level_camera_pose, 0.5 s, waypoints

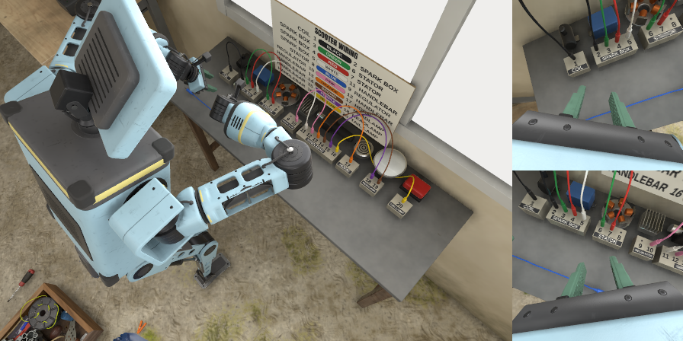R -129 1082 713, 26 83 49, 96 -18 -21, 44. L -269 1085 849, 38 87 32, 24 24 -94, 44. Base. Camera 1189, -9 91 41, 100 10 0
R468771428526583549596482479044 L433771462538587532524524406044 B500500500

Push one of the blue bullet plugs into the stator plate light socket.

R465775421516597516594480529044 L418775466493595529471526408044
